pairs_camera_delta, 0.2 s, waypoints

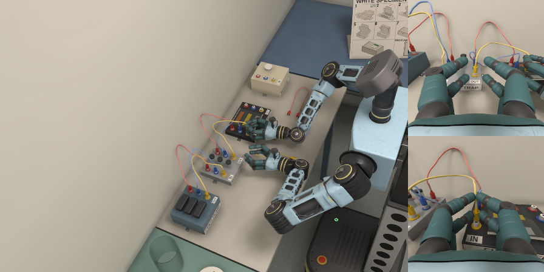R 201 -40 1994, -93 -17 32, 34 -76 56, 0, tips 19 -8 131, 19 7 131, -19 11 130, -19 -10 129. L 195 77 1869, -88 -27 40, 46 -73 51, 26, tips 19 21 131, 19 -21 131, -19 -20 131, -19 21 131. Base. Camera 1615, -13 -62 -77

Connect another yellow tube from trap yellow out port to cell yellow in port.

R: position x=+1 y=+5 z=+7 rotation rx=+0.0 ry=+0.0 rz=+0.0 thumb thumb_x=+0 thumb_y=+31 thumb_z=-22 index index_x=+0 index_y=-44 index_z=-41 middle middle_x=+0 middle_y=-40 middle_z=-33 ring ring_x=+0 ring_y=+39 ring_z=-31 | L: position x=+0 y=+0 z=+0 grip=+1 thumb thumb_x=+0 thumb_y=+0 thumb_z=+0 index index_x=+0 index_y=+0 index_z=+0 middle middle_x=+0 middle_y=+0 middle_z=+0 ring ring_x=+0 ring_y=+0 ring_z=+0 | base forward=+0 left=+0 turn_left=+0.0
